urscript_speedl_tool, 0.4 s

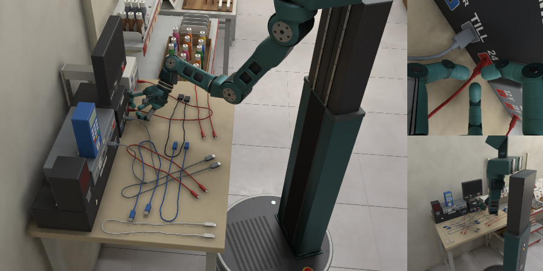R -247 1184 1381, -74 67 7, -25 -37 89, 20, tips 0 -18 137, 16 9 136, -16 9 136. Base. Camera 1220, 1 69 72, 100 -1 0

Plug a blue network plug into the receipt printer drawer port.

speedl(in_tool([0.009, -0.001, -0.075, -0.01, -0.04, 0.02]), a=5)
rq_move(227)
set_thumb([0.000, 0.005, -0.002])
set_index([-0.005, -0.005, -0.003])
set_middle([0.008, -0.003, -0.003])
set_base([0.000, 0.000, 0.000])
